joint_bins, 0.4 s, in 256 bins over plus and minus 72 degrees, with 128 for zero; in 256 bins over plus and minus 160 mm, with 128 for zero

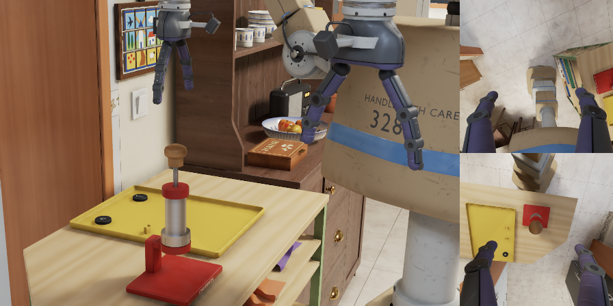R joints 7 143 8 119 -70 51 105, 251 -435 408, 1 0 -100, 91 42 1, 126, tips 0 -75 146, 0 74 147. L joints 150 -12 -141 71 -40 74 -89, 404 68 434, 0 0 -100, 0 -100 0, 126, tips 0 75 146, 0 -74 147. Torso joints 638. Base. Camera 1030 451 633, -70 -66 -28, -69 72 2

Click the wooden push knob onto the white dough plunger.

128 132 128 124 126 133 123 255 128 128 128 128 128 128 128 128 128 128 128 128 128 255 128 128 128 128 128 128 128 128 128 128
